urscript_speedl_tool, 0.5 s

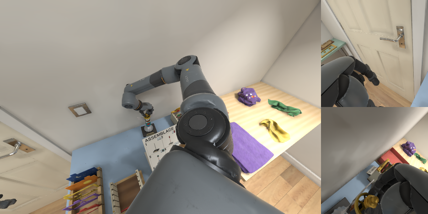R -99 581 515, 0 100 0, 79 0 61, 19, tips 16 28 123, 25 65 125, 6 62 124, -13 41 58. L -527 472 31, 6 96 28, 100 -4 -7, 26, tips 17 -17 123, 26 -75 125, 6 -43 75, -13 -40 66. Base. Head -55 45. Camera 803, 0 70 71, 100 0 0

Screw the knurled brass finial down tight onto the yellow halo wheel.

speedl(in_tool([0.001, 0.001, 0.000, -0.01, -0.03, -0.19]), a=5) # right
rq_move(195) # right
set_thumb([-0.004, -0.031, 0.008]) # right
set_index([0.002, 0.022, 0.006]) # right
set_middle([0.000, 0.014, 0.004]) # right
set_ring([0.000, 0.000, 0.000]) # right
speedl(in_tool([0.000, 0.000, 0.000, 0.00, 0.00, 0.00]), a=5) # left
rq_move(187) # left
set_thumb([0.000, 0.000, 0.000]) # left
set_index([0.000, 0.000, 0.000]) # left
set_middle([0.000, 0.000, 0.000]) # left
set_ring([0.000, 0.000, 0.000]) # left
set_base([0.000, 0.000, 0.000])
set_head([0.00, 0.00])
